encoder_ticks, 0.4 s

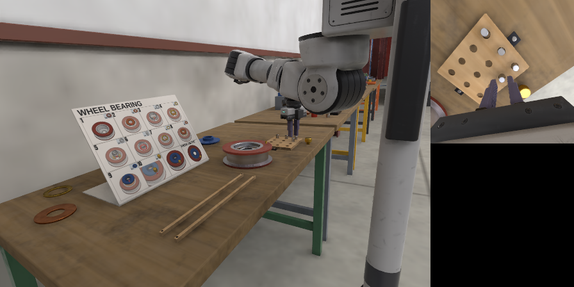R joints 23 102 105 87 77 75 -78, 486 -521 49, 1 -1 -100, -49 -87 1, 23. Torso joints 624. Base. Camera 127 597 324, 56 -79 -25, -82 -56 -7
2315,3213,3248,3034,2928,2903,1165,23,624,0,0,2048

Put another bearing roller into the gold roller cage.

2316,3201,3258,3037,2940,2891,1161,23,624,0,0,2048
